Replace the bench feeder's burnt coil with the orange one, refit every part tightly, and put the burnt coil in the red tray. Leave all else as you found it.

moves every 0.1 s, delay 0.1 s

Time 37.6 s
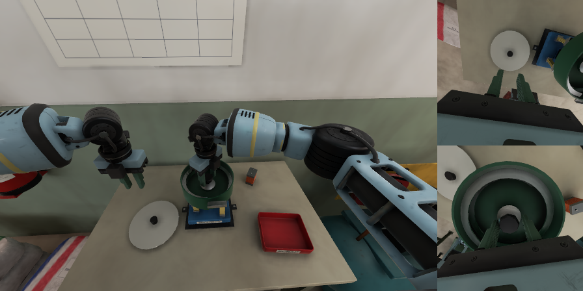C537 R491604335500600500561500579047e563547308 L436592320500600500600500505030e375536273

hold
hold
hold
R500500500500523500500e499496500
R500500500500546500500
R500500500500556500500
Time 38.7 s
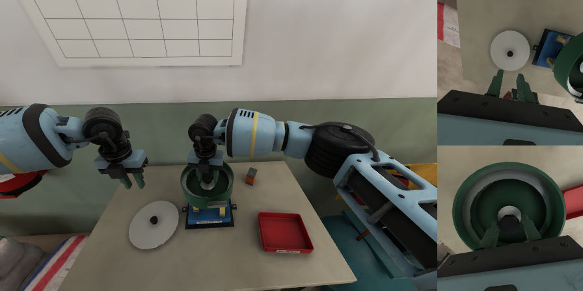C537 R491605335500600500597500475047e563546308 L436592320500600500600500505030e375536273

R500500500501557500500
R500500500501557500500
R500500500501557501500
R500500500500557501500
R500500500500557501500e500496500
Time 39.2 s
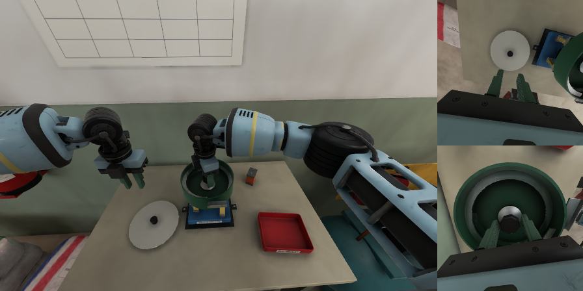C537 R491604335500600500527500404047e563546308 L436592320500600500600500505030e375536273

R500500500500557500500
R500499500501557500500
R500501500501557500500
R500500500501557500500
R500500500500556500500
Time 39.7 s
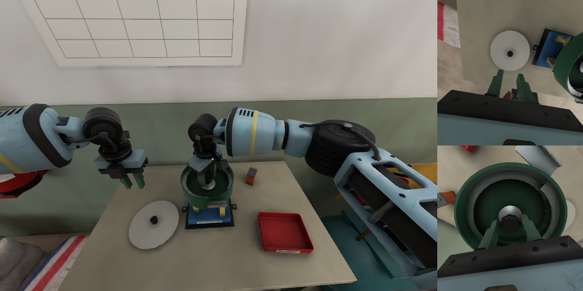C537 R491604335500600500430500428047e563544308 L436593320500600500600500505030e375536273

R500500500500557501500
R500500500500557501500
R500500500500557500500
R500500500501554500500
R500500500501540500500
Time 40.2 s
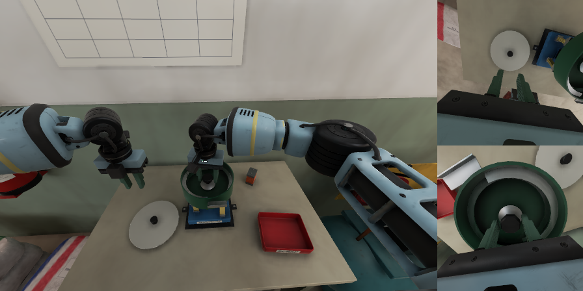C537 R491604335500600500403500524047e563544308 L436593320500600500600500505030e375536273

R500500500500524500500
R500500500500510500500
R500500500500503500500
hold
R500500500500500500460
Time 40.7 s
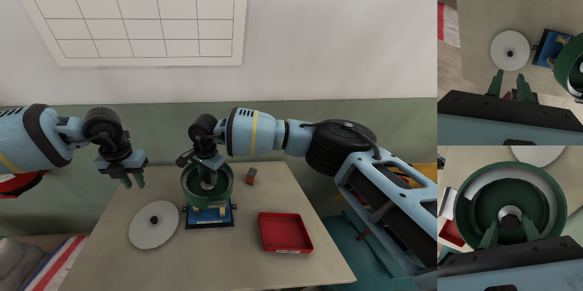C537 R491605335500600500421500561047e563544308 L436593320500600500600500505030e375536273

R500500500500499500460
R500500500500499500461
R500500500500500500500
R500500500500497500500
R500500500500478500500
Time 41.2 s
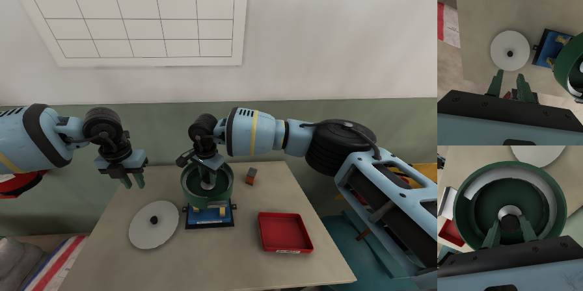C537 R491604335500600500421500561038e563544308 L436593320500600500600500505030e375536273

R500500500499458500500
R501500499499449499500
R501500499500447499500
R501500499499447499500
R501500499499447499500
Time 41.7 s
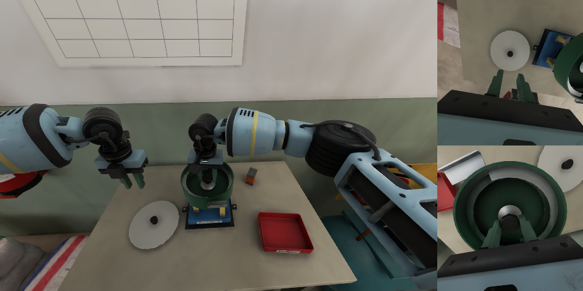C537 R491604335499600500400499496038e563545308 L436593320500600500600500505030e375536273

R501500499500447499500
R501500499500446499500
R501500500500446498500
R502500500500447498500
R502500500500448498500
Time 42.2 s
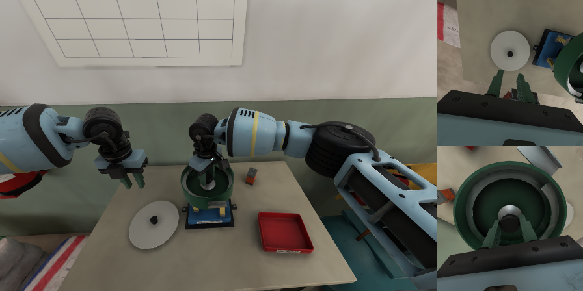C537 R491604335499600500449499414038e563545308 L436593320500600500600500505030e375536273

R502500500500446498500
R502500500500446499500
R502500500500447499500
R502500500500447499500
R502500500500447499500
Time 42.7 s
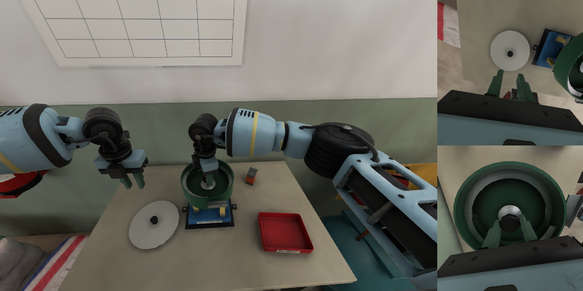C537 R491604335499600500542500409038e563546308 L436593320500600500600500505030e376536273

R502500501500446499500
R502500501500446499500
R501500501500447499500
R501500501500447499500
R501500501500447499500
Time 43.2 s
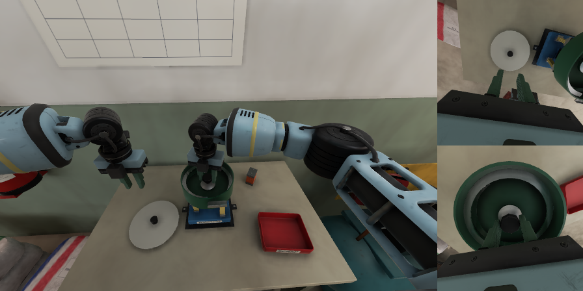C537 R491604335499600500599500485038e563546308 L436593320500600500600500505030e375536273

R501500501500446499500
R501500500500447499500
R501500500500451500500
R500498500500469500500
R500496500500488500500
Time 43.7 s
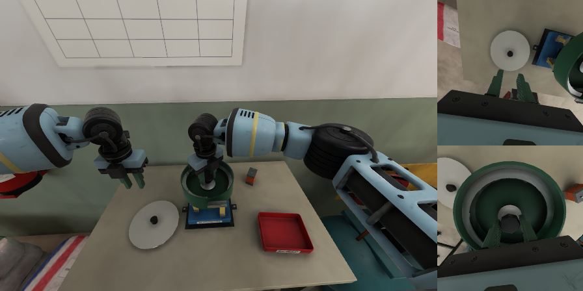C537 R491604335500600500569500573038e563546308 L436593320500600500600500505030e375536273

R500496500
R500498500
hold
hold
R499500496500513500500
R498500490500527500500e501496500
